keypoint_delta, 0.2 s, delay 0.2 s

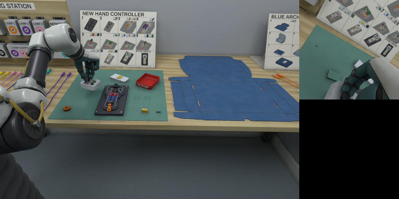R -254 372 650, 0 100 0, 24 0 97, 11, tips 15 31 124, 23 57 125, 6 57 126, -10 43 56, -22 42 51. Base. Camera 458, 1 60 80, 100 -1 0

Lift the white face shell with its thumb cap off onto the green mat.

R486540499502499511498499490t501509498i499496499m499495498r500500500l500500500 B500500500
